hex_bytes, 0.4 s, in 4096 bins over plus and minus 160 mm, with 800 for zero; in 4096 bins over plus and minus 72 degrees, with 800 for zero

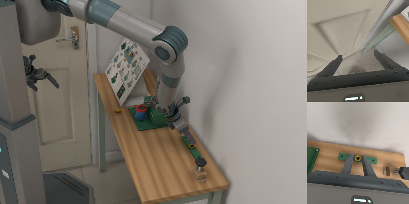R 224 1000 1341, 53 83 18, 31 1 -95, 34. L -569 1071 1876, 29 81 50, 96 -27 -12, 128. Base. Camera 1059, 3 52 85, 100 -5 0

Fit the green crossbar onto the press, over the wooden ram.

80A801814800800800BC7802800805800800800000800800800
